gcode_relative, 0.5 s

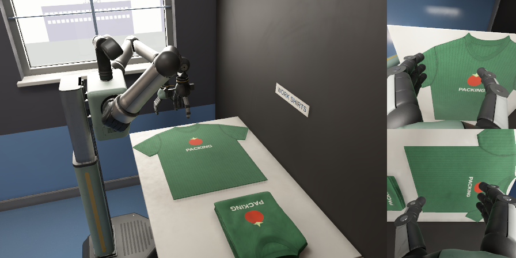R 404 -86 1138, 0 0 -100, -8 100 0, 106, tips 0 -63 145, 23 61 147, 0 61 147, -23 61 147. L 380 286 969, 0 0 -100, 100 -1 0, 106, tips 0 63 145, 23 -61 147, 0 -61 147, -23 -61 147. Base. Camera 61 -1543 1874, 23 84 -49, 96 -27 -2

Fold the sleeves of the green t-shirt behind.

T1 G91 G1 X-9.8 Y-74.9 Z-46.0 A0.1 B0.1 C15.1 S75.0
T1 M100 (thumb) 0.0 9.8 0.1
T1 M100 (index) 0.0 -17.0 0.8
T1 M100 (middle) 0.0 -17.0 0.8
T1 M100 (ring) 0.0 -17.0 0.8
T2 G91 G1 X-0.7 Y-0.5 Z-18.4 A0.0 B0.0 C0.0 S75.5
T2 M100 (thumb) 0.0 -8.2 -0.6
T2 M100 (index) 0.0 16.2 0.0
T2 M100 (middle) 0.0 16.2 0.0
T2 M100 (ring) 0.0 16.2 0.0
